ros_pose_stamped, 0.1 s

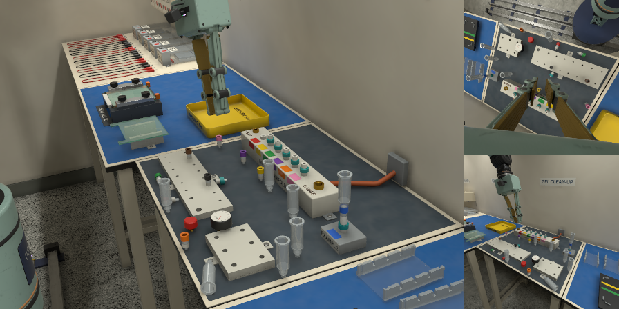R 632 -166 204, 1 -28 -96, -21 94 -28, 23. Base. Camera 307 -1204 600, 29 85 -44, 93 -35 -7
pose: {position: {x: 0.6320, y: -0.1659, z: 0.2039}, orientation: {x: 0.104, y: -0.984, z: 0.143, w: 0.012}}
gripper: {position: 0.0235}
base: {forward: 0.0000, left: 0.0000, turn_left: 0.000}

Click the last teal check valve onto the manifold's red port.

pose: {position: {x: 0.6322, y: -0.1690, z: 0.1429}, orientation: {x: 0.003, y: -0.998, z: 0.067, w: 0.002}}
base: {forward: -0.0001, left: -0.0002, turn_left: 0.000}
